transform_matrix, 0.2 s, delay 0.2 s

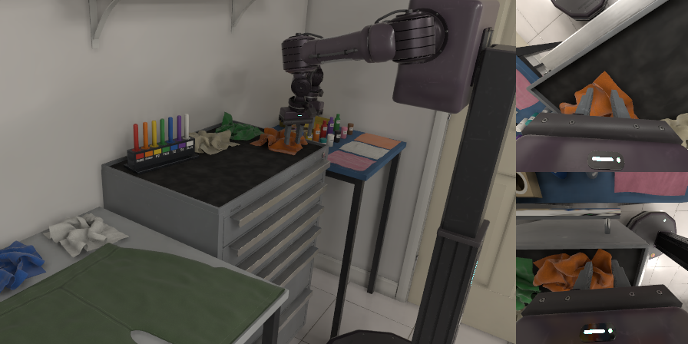R 527 -195 1007, -2 12 -99, -100 -9 1, 35. L 507 -73 1007, 10 -7 -99, 57 82 0, 32. Base. Camera -232 1336 1545, 49 -78 -39, -83 -55 7
right matrix: 0.089 -0.996 -0.017 0.527 -0.988 -0.091 0.123 -0.195 -0.124 0.006 -0.992 1.007; gripper: 0.035
left matrix: -0.815 0.570 0.101 0.507 0.566 0.822 -0.069 -0.073 -0.122 0.001 -0.992 1.007; gripper: 0.032
base: 0.000 0.000 0.000

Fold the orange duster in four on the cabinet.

right matrix: 0.088 -0.996 -0.016 0.526 -0.988 -0.089 0.124 -0.195 -0.125 0.005 -0.992 1.007
left matrix: -0.815 0.570 0.102 0.508 0.566 0.822 -0.069 -0.071 -0.123 0.001 -0.992 1.007
